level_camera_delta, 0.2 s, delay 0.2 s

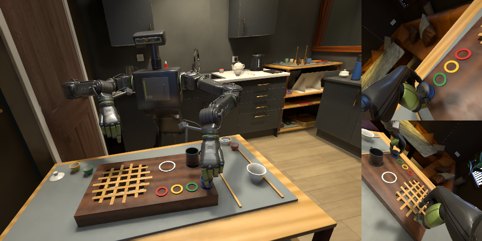R -287 342 663, 0 100 1, 39 1 -92, 7, tips 15 31 124, 16 63 126, 7 43 74, -10 40 66, -22 39 59. L 62 441 499, 0 100 0, 13 0 99, 24, tips 15 -18 125, 15 -71 126, 6 -45 63, -10 -42 56, -22 -42 51. Base. Camera 536, -3 39 92, 100 7 0

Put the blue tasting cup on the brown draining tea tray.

R500500500500500500499t500500500i499500500m500501499r500500500l500500500 L500499500500500500511t500510500i500489500m500500502r500501502l500501501 B500500500
